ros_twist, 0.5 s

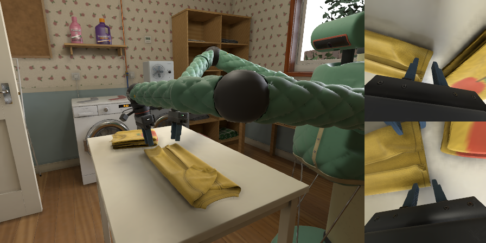R 736 -113 47, 13 15 -98, 40 -91 -8, 35. L 851 -62 49, -16 2 -99, 41 -91 -9, 35. Camera 767 789 343, -7 -97 -24, -100 8 -2

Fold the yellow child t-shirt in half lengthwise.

right_twist: {linear: {x: 0.002, y: 0.002, z: 0.001}, angular: {x: 0.00, y: 0.00, z: 0.00}}
right_gripper: {position: 0.035}
left_twist: {linear: {x: 0.000, y: 0.001, z: -0.001}, angular: {x: 0.00, y: 0.00, z: 0.00}}
left_gripper: {position: 0.035}
